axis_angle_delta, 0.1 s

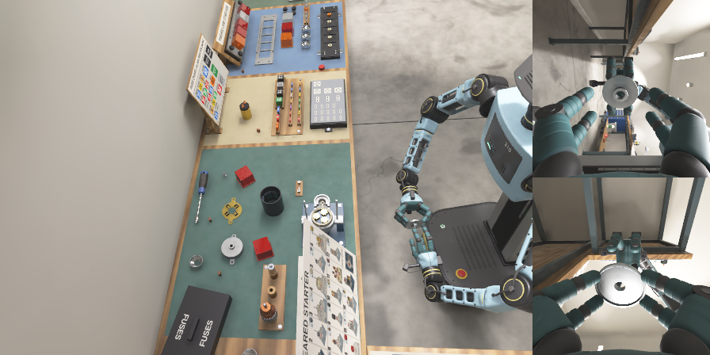R 369 55 644, 15 99 2, -99 15 0, 44, tips 19 -31 116, 19 30 116, -19 30 117, -19 -31 117. L 372 103 646, 1 -100 0, 0 0 100, 70, tips 19 43 131, 19 -43 131, -19 -43 131, -19 43 131. Base. Camera 779 821 2124, 7 -60 -80, -98 9 -16

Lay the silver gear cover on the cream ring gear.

right position: 0.1 0.8 0.2; rotation: 0.71 -0.56 -0.43 0.3; gripper: 2.9; thumb: 0.0 1.3 -0.6; index: 0.0 -1.6 -0.5; middle: 0.0 -1.7 -0.6; ring: 0.0 2.0 -0.9
left position: 0.0 0.0 0.0; gripper: 7.0; thumb: 0.0 0.0 0.0; index: 0.0 0.0 0.0; middle: 0.0 0.0 0.0; ring: 0.0 0.0 0.0
base: 0.0 0.0 0.0
